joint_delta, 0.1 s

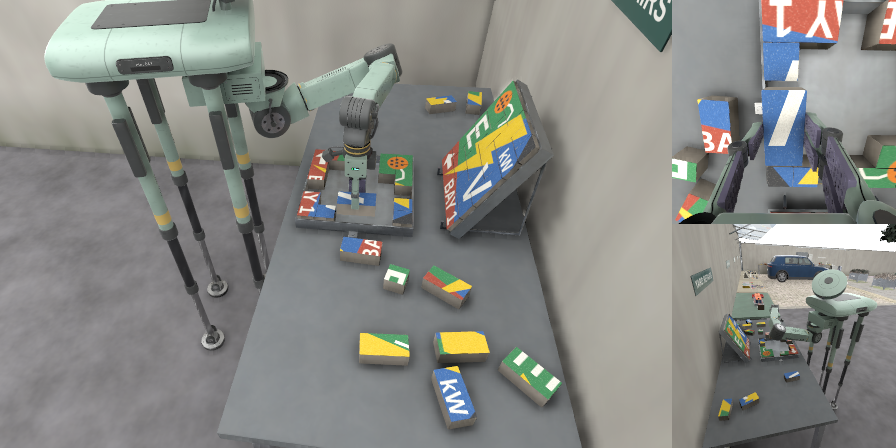R joints -10 107 72 122 66 95 78, 439 -310 105, 0 0 -100, 25 97 0, 51. Torso joints 570. Base. Camera 287 -1160 858, 8 70 -71, 99 -13 -2

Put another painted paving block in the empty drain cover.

R506501501496499502503490 B500500500
